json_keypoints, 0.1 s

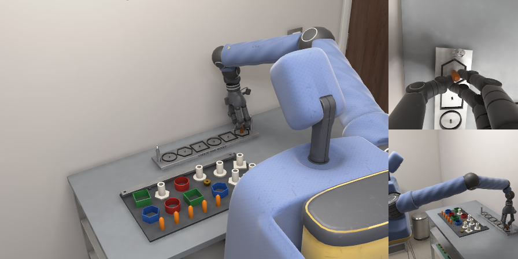R 955 -266 854, -11 -9 -99, -98 -13 12, 0, tips 0 -9 174, 15 18 179, -15 -1 173. Base. Camera -563 487 1822, 82 -29 -50, -36 -93 -6
{"arm": {"points": [968.2, -254.7, 972.6, 965.3, -264.8, 852.7, 945.6, -267.3, 855.0], "thumb": [0.0, -9.4, 173.9], "index": [15.2, 17.8, 179.2], "middle": [-15.2, -1.0, 172.8]}, "base": [0.0, 0.0, 0.000]}

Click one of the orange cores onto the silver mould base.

{"arm": {"points": [967.5, -256.8, 973.7, 964.6, -265.9, 853.6, 944.9, -268.4, 856.0], "thumb": [0.0, 14.5, 160.8], "index": [15.2, -12.3, 166.7], "middle": [-15.2, -11.3, 167.3]}}
